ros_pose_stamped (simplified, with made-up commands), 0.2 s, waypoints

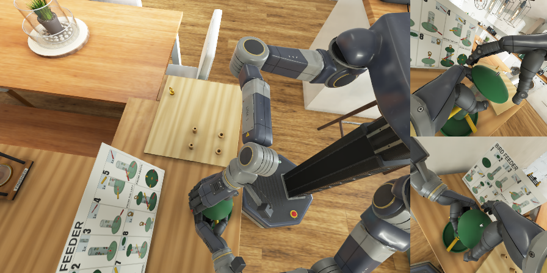R 503 137 194, -10 7 -99, 96 26 -8, 96, tips 15 -20 119, 21 117 118, 4 114 121, -13 114 118, -28 111 97. L 504 139 147, -37 -86 -35, -92 40 0, 51, tips 16 -13 124, 23 -79 126, 6 -79 126, -10 -44 56, -22 -42 50. Base. Camera 560 207 829, -7 -42 -91, -99 10 3
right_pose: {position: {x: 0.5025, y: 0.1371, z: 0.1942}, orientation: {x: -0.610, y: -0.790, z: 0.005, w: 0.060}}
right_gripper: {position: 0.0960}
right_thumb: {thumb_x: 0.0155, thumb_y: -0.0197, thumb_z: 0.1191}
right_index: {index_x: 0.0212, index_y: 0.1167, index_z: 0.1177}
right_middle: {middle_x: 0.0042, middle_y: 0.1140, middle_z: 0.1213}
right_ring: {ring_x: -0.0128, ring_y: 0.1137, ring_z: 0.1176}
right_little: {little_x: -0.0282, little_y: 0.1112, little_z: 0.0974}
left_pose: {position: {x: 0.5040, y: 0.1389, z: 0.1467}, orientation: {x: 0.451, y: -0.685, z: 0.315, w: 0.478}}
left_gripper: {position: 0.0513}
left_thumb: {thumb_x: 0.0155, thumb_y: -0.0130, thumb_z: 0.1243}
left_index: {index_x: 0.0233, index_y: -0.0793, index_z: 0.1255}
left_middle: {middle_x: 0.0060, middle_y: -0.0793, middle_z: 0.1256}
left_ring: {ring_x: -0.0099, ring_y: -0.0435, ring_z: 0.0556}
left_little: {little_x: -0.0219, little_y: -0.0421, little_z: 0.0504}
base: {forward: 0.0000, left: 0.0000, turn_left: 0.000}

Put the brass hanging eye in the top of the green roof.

right_pose: {position: {x: 0.5026, y: 0.1371, z: 0.1943}, orientation: {x: -0.610, y: -0.790, z: 0.005, w: 0.060}}
right_thumb: {thumb_x: 0.0157, thumb_y: -0.0197, thumb_z: 0.1186}
right_index: {index_x: 0.0213, index_y: 0.1133, index_z: 0.1200}
right_middle: {middle_x: 0.0042, middle_y: 0.1135, middle_z: 0.1213}
right_ring: {ring_x: -0.0127, ring_y: 0.1134, ring_z: 0.1180}
right_little: {little_x: -0.0281, little_y: 0.1114, little_z: 0.0973}
left_pose: {position: {x: 0.5041, y: 0.1390, z: 0.1471}, orientation: {x: 0.451, y: -0.685, z: 0.315, w: 0.478}}
left_gripper: {position: 0.0361}
left_thumb: {thumb_x: 0.0169, thumb_y: -0.0254, thumb_z: 0.1232}
left_index: {index_x: 0.0229, index_y: -0.0744, index_z: 0.1251}
left_middle: {middle_x: 0.0060, middle_y: -0.0729, middle_z: 0.1244}
left_ring: {ring_x: -0.0102, ring_y: -0.0429, ring_z: 0.0559}
left_little: {little_x: -0.0213, little_y: -0.0416, little_z: 0.0507}
base: {forward: 0.0000, left: 0.0001, turn_left: 0.000}
